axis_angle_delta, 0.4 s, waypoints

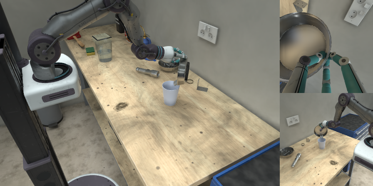R 628 -51 272, 94 -9 -33, 32 -15 94, 0, tips 0 -9 123, 2 1 121, -4 3 121. Camera 63 -764 711, 34 74 -58, 90 -44 -3

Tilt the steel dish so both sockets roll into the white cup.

position: -1.5 1.4 0.1; rotation: -0.64 -0.72 0.27 11.5; gripper: 3.3; thumb: 0.0 2.6 -1.8; index: -2.6 -1.5 -2.8; middle: 2.6 -1.5 -2.6
